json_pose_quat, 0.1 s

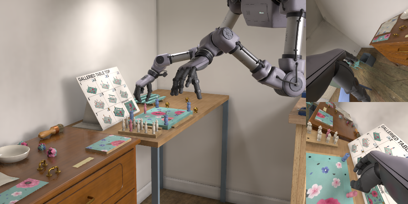R 460 -540 113, 4 -1 -100, 97 22 4, 25, tips 15 27 124, 22 67 126, 5 67 126, -11 40 66, -27 37 60. L 465 288 315, 12 34 -93, -88 -40 -26, 96, tips 15 12 123, 26 -105 124, 5 -106 125, -16 -106 122, -40 -102 103. Base. Camera 866 1571 604, -21 -95 -23, -98 22 -1
{"right": {"position": [0.460, -0.540, 0.113], "rotation": [0.021, 0.623, 0.782, 0.010], "gripper": 0.025, "thumb": [0.015, 0.027, 0.124], "index": [0.022, 0.067, 0.126], "middle": [0.005, 0.067, 0.126], "ring": [-0.011, 0.040, 0.066], "little": [-0.027, 0.037, 0.060]}, "left": {"position": [0.465, 0.288, 0.315], "rotation": [0.177, -0.837, 0.517, 0.038], "gripper": 0.096, "thumb": [0.015, 0.012, 0.123], "index": [0.026, -0.105, 0.124], "middle": [0.005, -0.106, 0.125], "ring": [-0.016, -0.106, 0.122], "little": [-0.040, -0.102, 0.103]}, "base": [0.000, 0.000, 0.000]}

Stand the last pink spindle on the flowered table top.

{"right": {"position": [0.481, -0.493, 0.116], "rotation": [0.018, 0.617, 0.787, 0.009], "index": [0.023, 0.067, 0.126], "ring": [-0.011, 0.041, 0.065]}, "left": {"position": [0.466, 0.288, 0.316]}}
